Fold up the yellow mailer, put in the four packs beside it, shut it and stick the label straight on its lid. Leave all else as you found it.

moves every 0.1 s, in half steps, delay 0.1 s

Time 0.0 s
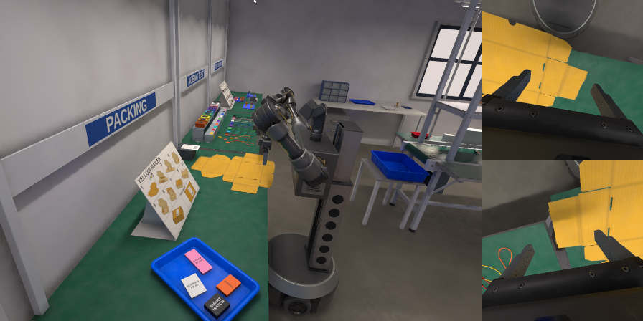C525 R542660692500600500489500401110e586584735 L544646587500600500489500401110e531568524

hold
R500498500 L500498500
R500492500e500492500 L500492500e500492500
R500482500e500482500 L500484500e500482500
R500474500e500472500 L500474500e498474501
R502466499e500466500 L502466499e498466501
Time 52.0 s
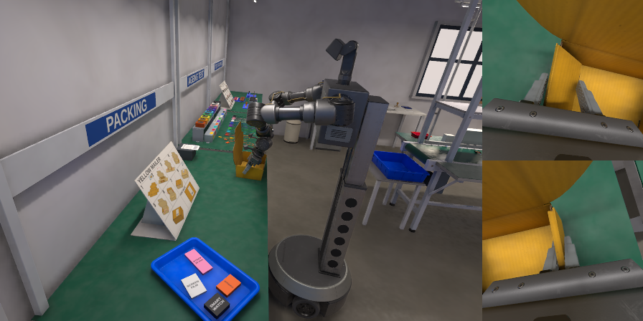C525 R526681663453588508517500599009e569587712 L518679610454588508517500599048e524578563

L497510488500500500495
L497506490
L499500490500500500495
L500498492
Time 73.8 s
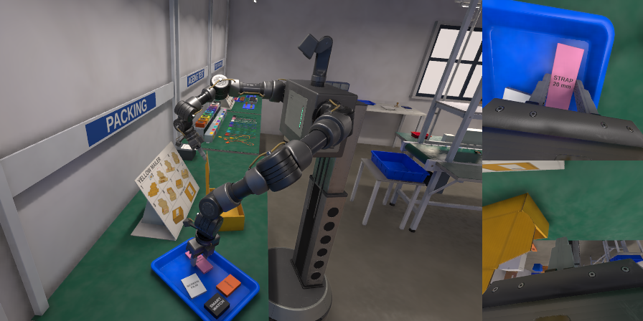C525 R465642565556583491494515599000e475554602 L474684435484597518573500568043e531574415

L543390524500516500500
L571396541500522500500e554436453
L591410555500526500500e561450455
L594428575499530498500
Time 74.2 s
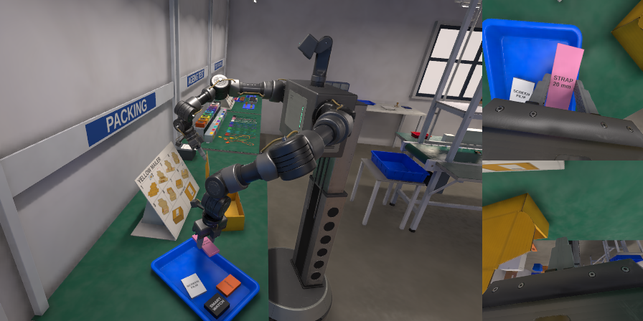C525 R465642565556583491494515599000e475555602 L481664439485597519579500562043e539561407

L582442590499532498500
L553470614499534498500
L520494633502534499500
L501512645501532498500e403510571
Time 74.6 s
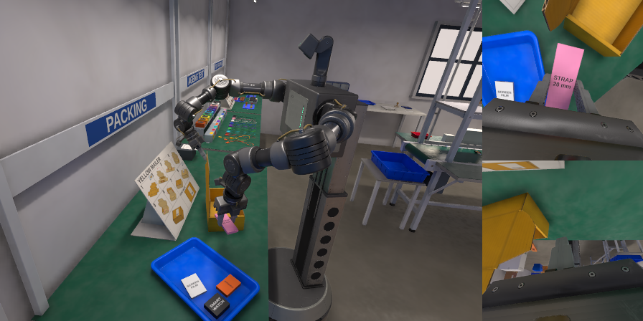C525 R465642565556583491494515599000e475554602 L497653456489597521590501544043e543555404

L493516647501530498500e396512583
L493516647500528500500e397514595
L494516644500526500500e405516603
L496516635500518500500
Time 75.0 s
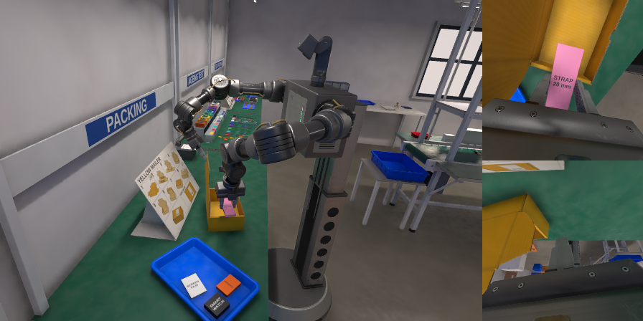C525 R465642565556583491494515599000e475555602 L497656485494597523597500524043e523557420

L495516623
L496522594
L496526565
L500520531
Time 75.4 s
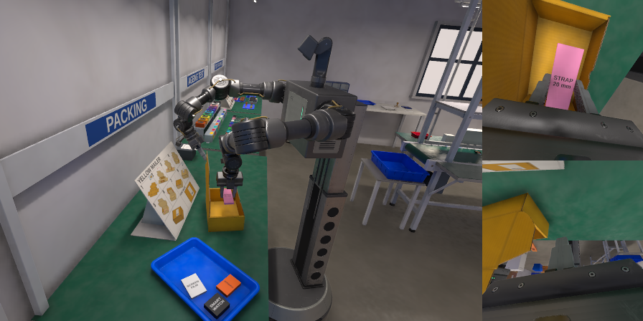C525 R465642565556583491494515599000e475555602 L496659509496597523599500517043e509562440

hold
hold
L500500500
hold
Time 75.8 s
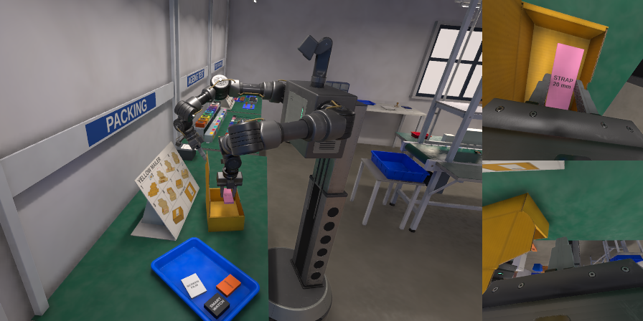C525 R465642565556583491494515599000e475555602 L496662513496597523599500517043e508564444

L500514500
L500538500
L500566500
L500584500
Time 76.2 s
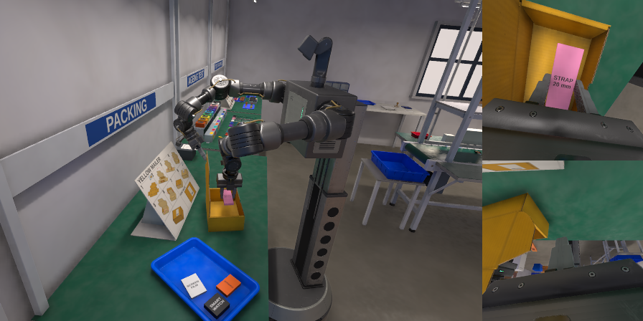C525 R465642565556583491494515599000e475555602 L496665513496597523599500517043e508567444

L501584498
L502570499e507550511
L502550499e504532509
L500532500e502516506
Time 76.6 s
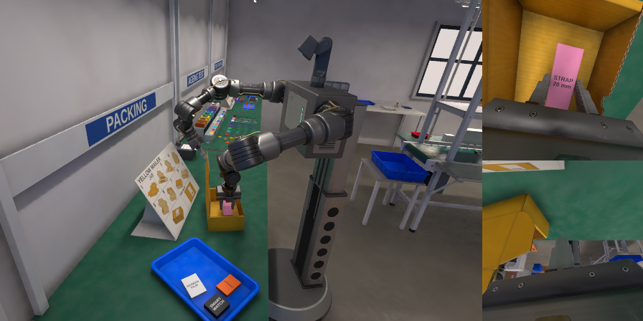C525 R465642565556583491494515599000e475555602 L496681513496597523599500517043e509579446

L500516500501500502517e502510501
hold
hold
hold
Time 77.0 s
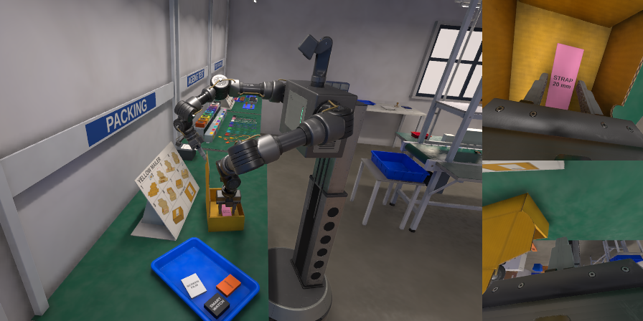C525 R465642565556583491494515599000e475555602 L496685513496597524599500516060e509582447

L500480500
L500446500
L500408492
L506384474
